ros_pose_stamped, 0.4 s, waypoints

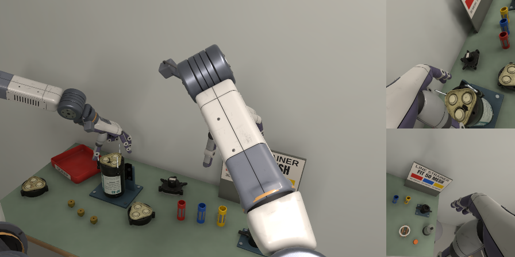R 514 -216 473, 0 0 -100, 100 0 0, 96, tips 15 -12 123, 21 106 124, 4 106 125, -13 107 122, -28 104 102. L 579 270 183, 0 0 -100, -95 31 0, 96, tips 15 11 124, 24 -104 125, 6 -104 125, -10 -40 66, -22 -39 60. Camera 13 -544 875, 66 55 -52, 67 -74 6
right_pose: {position: {x: 0.5136, y: -0.2158, z: 0.4735}, orientation: {x: 0.707, y: 0.707, z: 0.000, w: 0.001}}
right_gripper: {position: 0.0960}
right_thumb: {thumb_x: 0.0149, thumb_y: -0.0120, thumb_z: 0.1231}
right_index: {index_x: 0.0211, index_y: 0.1056, index_z: 0.1242}
right_middle: {middle_x: 0.0040, middle_y: 0.1063, middle_z: 0.1253}
right_ring: {ring_x: -0.0125, ring_y: 0.1067, ring_z: 0.1216}
right_little: {little_x: -0.0281, little_y: 0.1044, little_z: 0.1022}
left_pose: {position: {x: 0.5787, y: 0.2704, z: 0.1832}, orientation: {x: -0.587, y: 0.809, z: 0.001, w: 0.001}}
left_gripper: {position: 0.0960}
left_thumb: {thumb_x: 0.0152, thumb_y: 0.0105, thumb_z: 0.1236}
left_index: {index_x: 0.0237, index_y: -0.1040, index_z: 0.1249}
left_middle: {middle_x: 0.0065, middle_y: -0.1040, middle_z: 0.1254}
left_ring: {ring_x: -0.0099, ring_y: -0.0403, ring_z: 0.0659}
left_little: {little_x: -0.0216, little_y: -0.0388, little_z: 0.0598}

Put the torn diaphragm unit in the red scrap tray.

right_pose: {position: {x: 0.5135, y: -0.2158, z: 0.4735}, orientation: {x: 0.707, y: 0.707, z: 0.000, w: 0.000}}
left_pose: {position: {x: 0.5787, y: 0.2704, z: 0.1538}, orientation: {x: -0.586, y: 0.810, z: 0.001, w: 0.001}}
left_thumb: {thumb_x: 0.0153, thumb_y: 0.0101, thumb_z: 0.1234}
left_index: {index_x: 0.0240, index_y: -0.1038, index_z: 0.1251}
left_middle: {middle_x: 0.0065, middle_y: -0.1042, middle_z: 0.1254}
left_little: {little_x: -0.0213, little_y: -0.0387, little_z: 0.0598}
